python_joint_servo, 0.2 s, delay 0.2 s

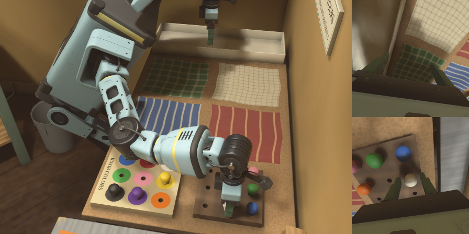R joints 102 76 -45 62 75 -106 -10, 467 -687 848, 2 1 -100, -14 -99 -1, 50. L joints 147 19 -85 104 113 -97 87, 431 29 961, 0 0 -100, 0 -100 0, 110. Torso joints 263. Base. Camera 346 -1299 1730, -3 74 -67, 100 3 -1
right.servo_j([1.776, 1.320, -0.777, 1.084, 1.307, -1.846, -0.174])
right.gripper.move(0.050)
left.servo_j([2.574, 0.329, -1.478, 1.809, 1.973, -1.687, 1.521])
left.gripper.move(0.110)
torso.move(0.263)
base.move(0.000, 0.000, 0.000)

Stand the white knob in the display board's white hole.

right.servo_j([1.771, 1.320, -0.779, 1.085, 1.308, -1.841, -0.173])
